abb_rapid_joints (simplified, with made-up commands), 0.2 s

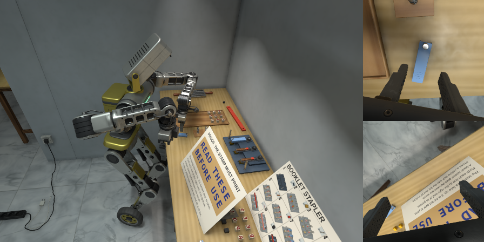R joints 3 124 20 111 130 -96 29, 317 -340 328, 0 0 -100, 0 100 0, 110. L joints 79 37 -87 131 82 -93 -83, 299 97 80, 0 0 -100, 6 -100 0, 49. Torso joints 368. Base. Camera 491 -986 1009, -14 77 -63, 98 21 4
T_ROB_R: MoveAbsJ [2.6,123.9,20.3,111.4,130.0,-96.0,29.0], v10, fine, tool0;
T_ROB_R: g_MoveTo 110.0;
T_ROB_L: MoveAbsJ [79.4,37.1,-86.8,130.6,81.6,-92.8,-83.4], v10, fine, tool0;
T_ROB_L: g_MoveTo 49.4;
Set_torso [367.7];
Set_base [0.0,0.0,0.0];

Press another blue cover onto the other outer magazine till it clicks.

T_ROB_L: MoveAbsJ [78.0,37.3,-88.0,130.9,79.5,-92.1,-82.8], v60, fine, tool0;
T_ROB_L: g_MoveTo 42.4;
